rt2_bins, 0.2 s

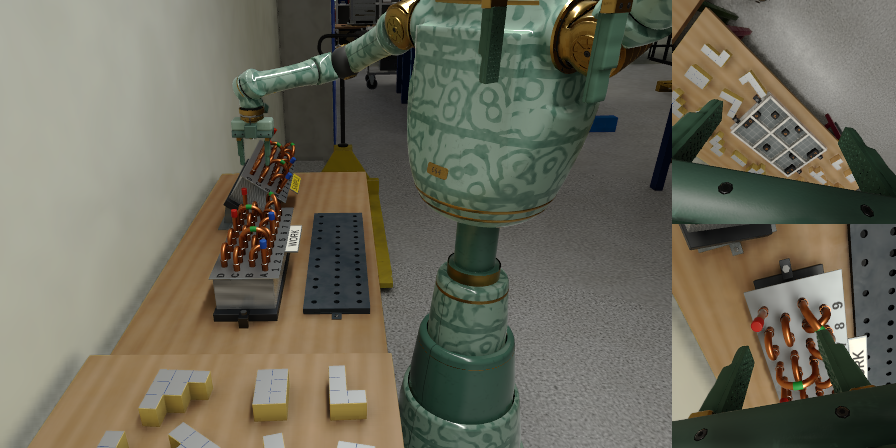R 309 -568 264, 2 -2 -100, -84 54 -2, 60. L 414 414 636, 0 0 -100, -1 100 0, 110. Base. Camera 848 739 727, -47 -77 -43, -85 53 -2

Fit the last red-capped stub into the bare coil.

0 110 140 138 128 128 128 115 128 128 128 128 128 128 0 128 128 128
